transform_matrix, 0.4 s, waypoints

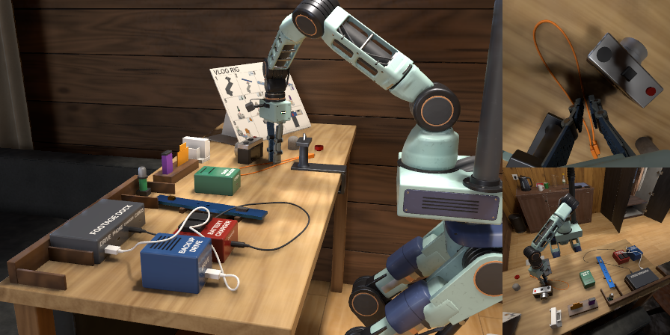R 477 -278 23, 0 -1 -100, 70 -72 1, 15. Base. Camera 143 1332 506, 24 -92 -30, -97 -25 -1
matrix: 0.715 0.699 -0.001 0.477 0.699 -0.715 -0.013 -0.278 -0.010 0.008 -1.000 0.023; gripper: 0.015
base: 0.000 0.000 0.000

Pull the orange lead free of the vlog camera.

matrix: 0.715 0.699 -0.001 0.477 0.699 -0.715 -0.013 -0.278 -0.010 0.008 -1.000 0.020
